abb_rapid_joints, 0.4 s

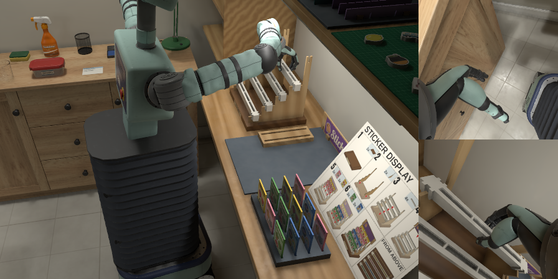R joints 107 27 -85 74 95 -89 109, 596 30 1043, -2 3 -100, 99 -14 -2, 29, tips 13 18 105, 17 60 106, 3 60 106. L joints 27 107 -109 129 6 -28 165, 68 431 751, -24 -52 -82, -34 -74 58, 81, tips 13 10 103, 18 -89 104, 3 -90 105. Torso joints 252. Base. Camera -162 -1284 1844, 24 75 -62, 95 -32 -1
T_ROB_R: MoveAbsJ [106.9,27.0,-85.2,73.9,95.4,-88.8,109.2], vmax, fine, tool0;
T_ROB_R: g_MoveTo 28.9;
T_ROB_R: Set_thumb [12.7,18.5,105.0];
T_ROB_R: Set_index [17.5,59.8,105.7];
T_ROB_R: Set_middle [3.2,60.1,105.5];
T_ROB_L: MoveAbsJ [26.6,107.0,-109.2,129.2,6.1,-28.0,165.5], vmax, fine, tool0;
T_ROB_L: g_MoveTo 80.6;
T_ROB_L: Set_thumb [12.7,10.3,103.3];
T_ROB_L: Set_index [17.8,-89.0,104.3];
T_ROB_L: Set_middle [3.4,-89.5,105.2];
Set_torso [252.3];
Set_base [0.0,0.0,0.0];

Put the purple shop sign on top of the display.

T_ROB_R: MoveAbsJ [109.3,31.2,-83.9,78.6,98.8,-91.4,110.5], vmax, fine, tool0;
T_ROB_R: g_MoveTo 28.7;
T_ROB_R: Set_thumb [13.0,18.8,105.0];
T_ROB_R: Set_index [17.5,59.6,105.7];
T_ROB_R: Set_middle [3.2,60.4,105.1];
T_ROB_L: MoveAbsJ [26.5,107.0,-109.2,129.3,6.1,-28.2,165.5], vmax, fine, tool0;
Set_base [0.1,0.1,0.0];
